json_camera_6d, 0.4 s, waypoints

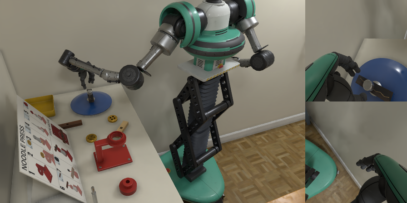R 346 -94 1672, 26 93 27, -59 -7 80, 96, tips 15 -12 123, 21 106 124, 4 106 125, -13 107 122, -28 104 102. L -348 -96 1326, 0 81 58, -33 55 -77, 45, tips 15 -17 124, 24 -77 126, 6 -77 125, -10 -41 66, -21 -39 59. Base. Camera 1711, 1 -81 -58
{"right": {"position": [0.346, -0.094, 1.672], "rotation": [-0.763, 0.366, -0.533, -0.593, -0.065, 0.803], "gripper": 0.096, "thumb": [0.015, -0.012, 0.123], "index": [0.021, 0.106, 0.124], "middle": [0.004, 0.106, 0.125], "ring": [-0.013, 0.107, 0.122], "little": [-0.028, 0.104, 0.102]}, "left": {"position": [-0.348, -0.096, 1.326], "rotation": [0.944, 0.194, -0.267, -0.330, 0.551, -0.767], "gripper": 0.045, "thumb": [0.015, -0.017, 0.124], "index": [0.024, -0.077, 0.126], "middle": [0.006, -0.077, 0.125], "ring": [-0.010, -0.041, 0.066], "little": [-0.021, -0.039, 0.059]}, "base": [0.000, 0.000, 0.000]}

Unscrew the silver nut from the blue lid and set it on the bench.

{"right": {"position": [0.346, -0.094, 1.673], "rotation": [-0.763, 0.366, -0.533, -0.593, -0.065, 0.803], "gripper": 0.096, "thumb": [0.015, -0.012, 0.123], "index": [0.021, 0.106, 0.124], "middle": [0.004, 0.106, 0.125], "ring": [-0.013, 0.107, 0.122], "little": [-0.028, 0.104, 0.102]}, "left": {"position": [-0.349, -0.076, 1.339], "rotation": [0.675, 0.432, -0.598, -0.738, 0.394, -0.548], "gripper": 0.045, "thumb": [0.015, -0.016, 0.124], "index": [0.024, -0.077, 0.126], "middle": [0.006, -0.076, 0.125], "ring": [-0.010, -0.040, 0.066], "little": [-0.021, -0.039, 0.060]}, "base": [0.000, 0.000, 0.000]}
